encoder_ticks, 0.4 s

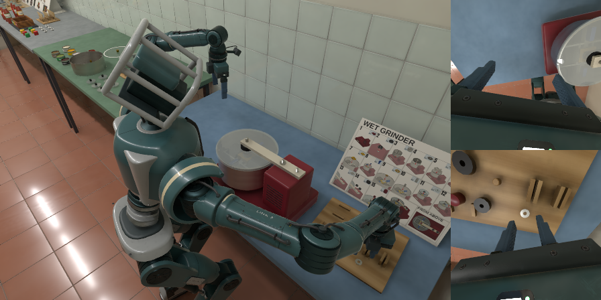R joints 95 63 -114 76 97 -72 -35, 490 -465 68, 0 0 -100, 71 -70 0, 38. L joints 134 57 -105 112 121 -103 45, 364 248 355, -1 1 -100, -18 -98 0, 110. Torso joints 327. Base. Camera -117 -727 952, 34 68 -65, 88 -48 -4
3129,2768,752,2908,3153,1231,1655,38,3577,2692,858,3322,3426,878,2563,110,327,0,0,2048

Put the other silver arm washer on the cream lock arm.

3102,2751,721,2889,3171,1288,1653,38,3579,2691,859,3319,3427,875,2562,110,325,0,0,2048
